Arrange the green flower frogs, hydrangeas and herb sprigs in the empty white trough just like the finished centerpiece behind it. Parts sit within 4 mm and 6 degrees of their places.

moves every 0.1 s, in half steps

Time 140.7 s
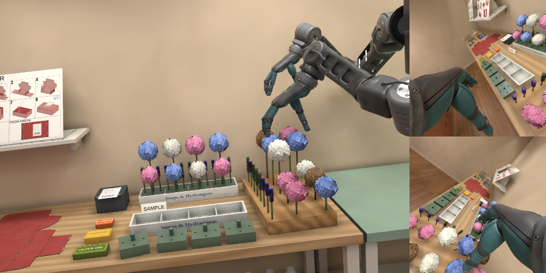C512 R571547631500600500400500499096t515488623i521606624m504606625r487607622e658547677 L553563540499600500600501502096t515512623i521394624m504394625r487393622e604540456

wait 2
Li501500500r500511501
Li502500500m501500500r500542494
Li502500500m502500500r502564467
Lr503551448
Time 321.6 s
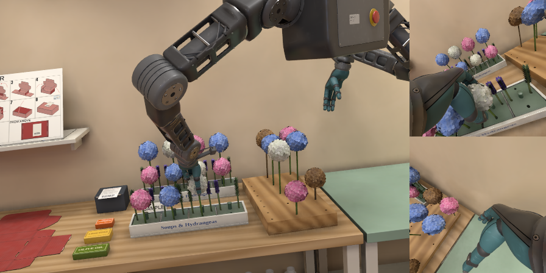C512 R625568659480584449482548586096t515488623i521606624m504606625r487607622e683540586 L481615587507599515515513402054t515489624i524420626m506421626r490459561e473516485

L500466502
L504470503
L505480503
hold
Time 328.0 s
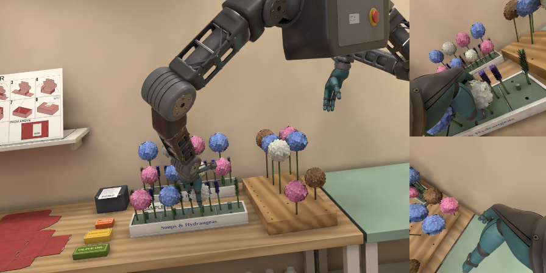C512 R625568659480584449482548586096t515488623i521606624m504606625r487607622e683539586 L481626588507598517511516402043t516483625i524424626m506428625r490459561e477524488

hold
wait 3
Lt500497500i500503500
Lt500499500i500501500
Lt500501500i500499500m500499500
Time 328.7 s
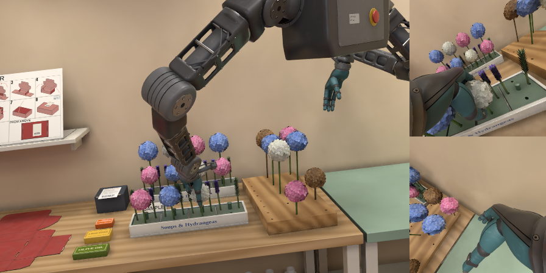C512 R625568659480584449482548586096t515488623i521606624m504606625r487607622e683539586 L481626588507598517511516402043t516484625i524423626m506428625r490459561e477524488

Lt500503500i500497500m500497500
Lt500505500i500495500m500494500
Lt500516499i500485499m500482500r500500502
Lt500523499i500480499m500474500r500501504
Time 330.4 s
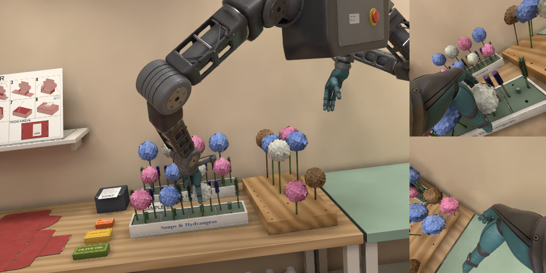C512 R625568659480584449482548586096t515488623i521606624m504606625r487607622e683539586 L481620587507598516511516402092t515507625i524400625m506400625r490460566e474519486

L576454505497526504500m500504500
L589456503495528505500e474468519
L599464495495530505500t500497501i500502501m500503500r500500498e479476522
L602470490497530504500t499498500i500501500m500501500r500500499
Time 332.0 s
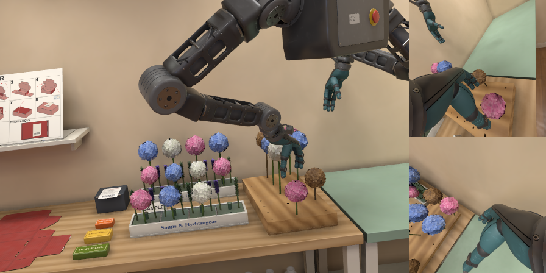C512 R625568659481584449482548586096t515488623i521606624m504606625r487607622e683540586 L561603568499600502432501427083t515502625i524405625m506404625r490460566e472523505

L511514498
hold
L500502498500500500500
hold
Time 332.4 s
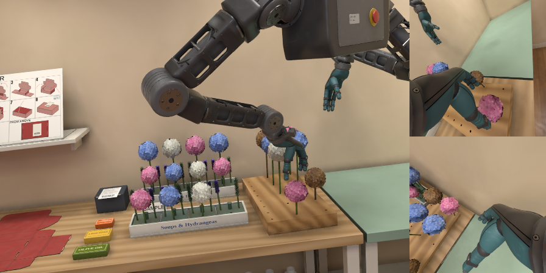C512 R625568659480584449482548586096t515488623i521606624m504606625r487607622e683540586 L562605567500600501430501428083t515502625i524405625m506404625r490460566e473524506

L498504500
L496524499
L496548497
L498558498e515520509
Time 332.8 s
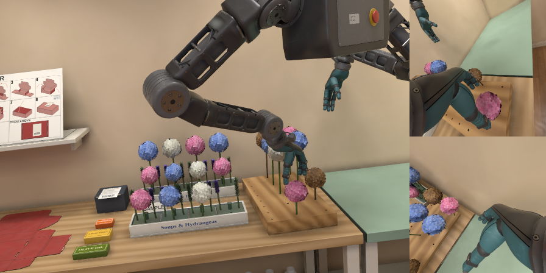C512 R625568659480584449482548586096t515488623i521606624m504606625r487607622e683540586 L562611567500600501430500428083t515502625i524405625m506404625r490460566e474526506

L500556500500500502500
L500550500
L500544500
L498528500
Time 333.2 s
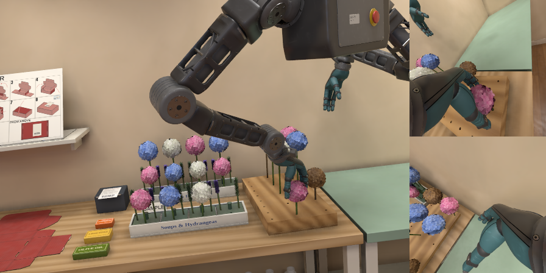C512 R625568659480584449482548586096t515488623i521606624m504606625r487607622e683540586 L561622567499600501430500428083t515502625i524405625m506404625r490460566e477530508

L500510500
hold
hold
L500500500t500497499i500506500m500505500
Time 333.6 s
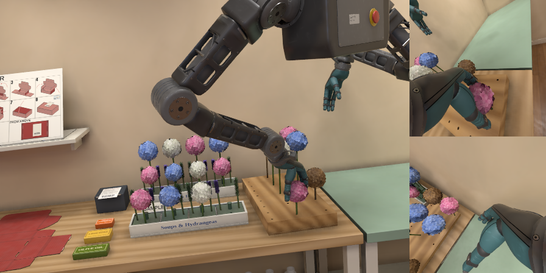C512 R625568659480584449482548586096t515488623i521606624m504606625r487607622e683540586 L561623567499600501430500428083t515502625i524405625m506404625r490460566e478531508

hold
Lt500497499i500506500m500505500
Lt500495500i500506500m500505500
Lt500493500i500506500m500505500
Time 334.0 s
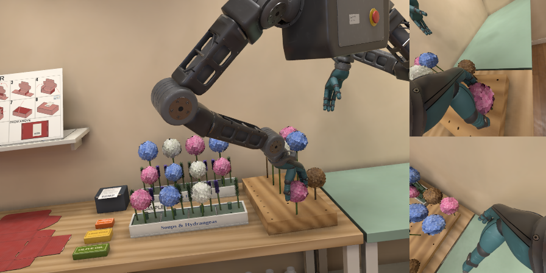C512 R625568659480584449482548586096t515488623i521606624m504606625r487607622e683540586 L561623567499600501430500428072t515498624i524412625m506410625r490460566e478531508

Lt500493500i500506500m500505500
Lt500499500i500501500m500505500
Lm500505500
Lt500498500m501500500
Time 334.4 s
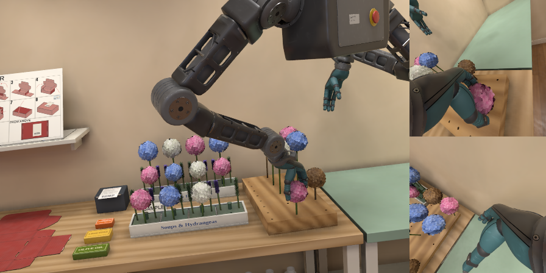C512 R625568659480584449482548586096t515488623i521606624m504606625r487607622e683540586 L561623567499600501430500428067t515496624i524414625m506416625r490460566e478531508

Lt500492501i500503501m500501500r500500499
L500496500r500500497
L500478500i500504500
L500458500t501495500r500500497
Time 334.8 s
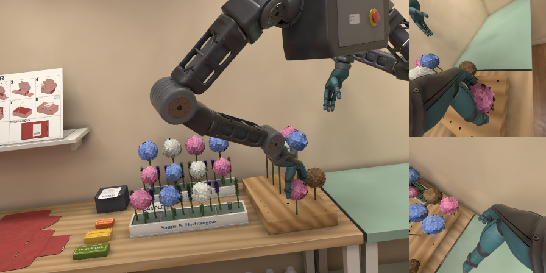C512 R625568659480584449482548586096t515488623i521606624m504606625r487607622e683540586 L562620567499600501430500428064t515494625i524414626m506415626r490460563e477530507

L498446500r500499498
L498444500r500499498
L493452503
L487462504
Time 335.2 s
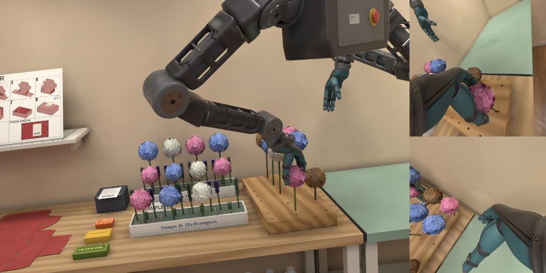C512 R625568659480584449482548586096t515488623i521606624m504606625r487607622e683540586 L560609567499600501430500428063t515493625i524415625m506415626r490459561e473525506

L476470506e479468502
L468478508
L478486508
hold
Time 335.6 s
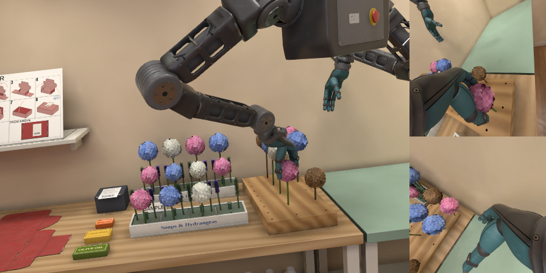C512 R625568659480584449482548586096t515488623i521606624m504606625r487607622e683539586 L556605568499600501430500428063t515493624i524415625m506416626r490459561e470519506

Lt500496500m500502499
hold
L496500501500498500500
L473496511500488500500
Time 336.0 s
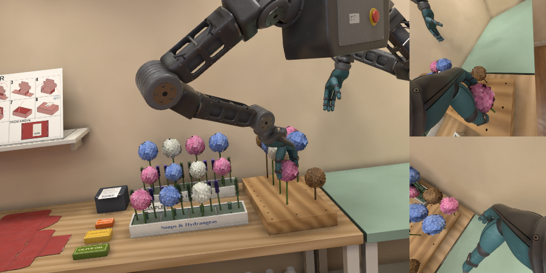C512 R625568659480584449482548586096t515488623i521606624m504606625r487607622e683539586 L555605569499600501431500427062t515493624i524415625m506416625r490459561e469519506

L447492522500476500500
L431494529500468498500
L426496532500464498500
L424498534500464500500
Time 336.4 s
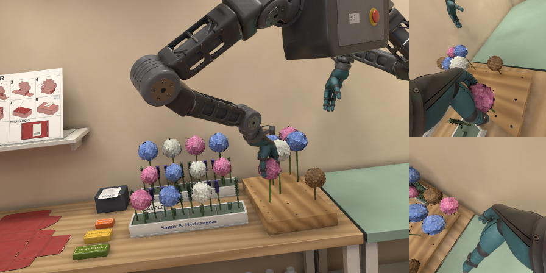C512 R625568659480584449482548586096t515488623i521606624m504606625r487607622e683539586 L542603574500600501448500415061t515492624i524416625m506417625r490459561e468516499

L422500532500464500500
L422500532502464500500
L424500532502466500500e498492487
L424502532500466502500e497492493
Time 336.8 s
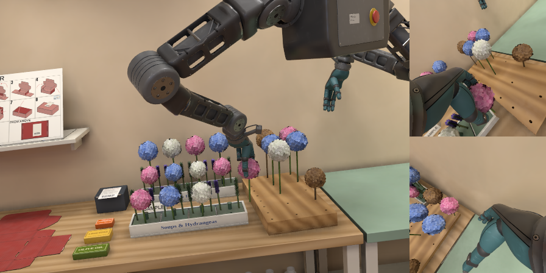C512 R625568659480584449482548586096t515488623i521606624m504606625r487607622e683540586 L524603582500600501475501403061t515492624i524416625m506417625r490459561e468513494

L424502534500464500500e499496494
L429504529500466500500e501500494
L436506524502472500500t499496500i499503500m500501501e500500500
L456514518502480500500e504508501
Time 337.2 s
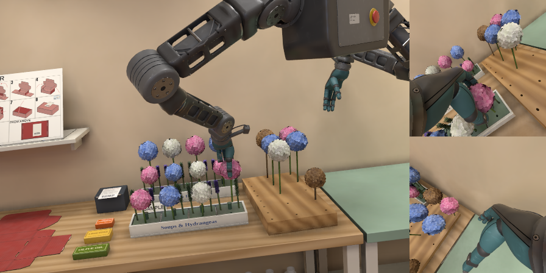C512 R625568659480584449482548586096t515488623i521606624m504606625r487607622e683540586 L509604588500600501498501400061t514492624i524416625m506417625r490459561e468513493

L473522511500488500500
L493518505
L498506502502498502500
hold
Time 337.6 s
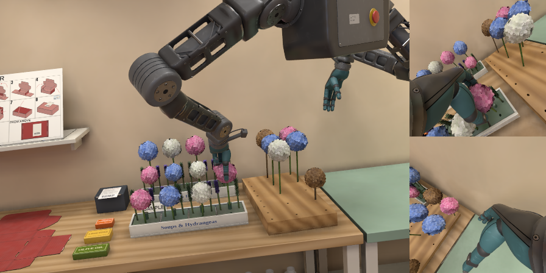C512 R625568659480584449482548586096t515488623i521606624m504606625r487607622e683540586 L507607589499600502502502400061t514492624i523416625m506417626r490459561e469515494

L500500498500500500500
L500500500
Lt501496500i500503500m500502500
L502502498
L506508489
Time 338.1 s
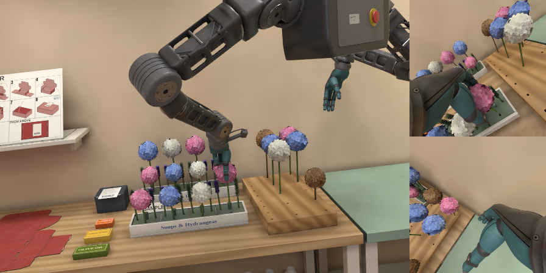C512 R625568659480584449482548586096t515488623i521606624m504606625r487607622e683540586 L507607588499600502501502400060t514492624i523417625m506417626r490459561e469515493

L510514482
L505518487
L498520500
L496522507
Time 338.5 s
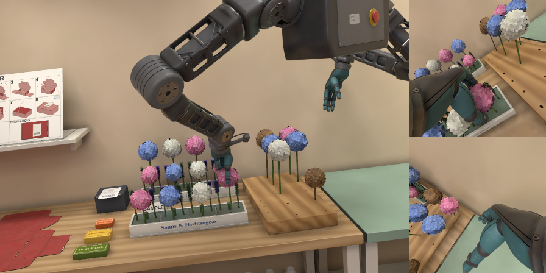C512 R625568659480584449482548586096t515488623i521606624m504606625r487607622e683540586 L508611586499600502501502400060t514492624i523417625m506418626r490459561e470517492

L496520507
L495520505
L498516502
L500510502
